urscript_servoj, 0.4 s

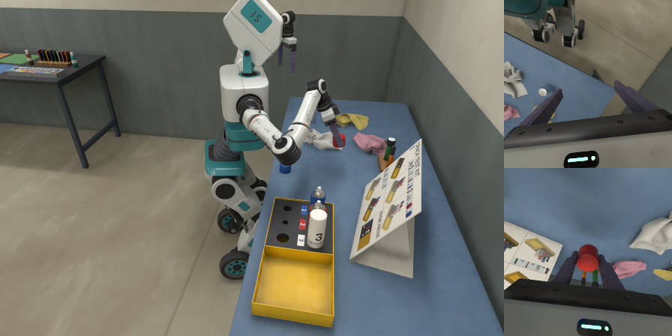R joints 78 76 -46 131 -95 103 59, 408 -337 163, 45 -7 -89, 15 99 0, 50. L joints 158 67 -120 111 -54 114 -118, 314 343 258, 0 0 -100, -31 95 0, 128. Torso joints 279. Base. Camera -90 -1537 888, 9 82 -57, 99 -12 -1
servoj([1.3558, 1.3311, -0.7997, 2.2945, -1.6560, 1.8020, 1.0224]) # right
rq_move(155) # right
servoj([2.7652, 1.1762, -2.0881, 1.9321, -0.9482, 1.9816, -2.0517]) # left
rq_move(0) # left
set_torso([0.279])
set_base([0.000, 0.000, 0.0000])

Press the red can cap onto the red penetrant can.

servoj([1.3343, 1.5319, -0.7605, 2.2672, -1.6340, 1.7954, 1.0364]) # right
rq_move(158) # right
set_base([0.000, 0.000, -0.0002])
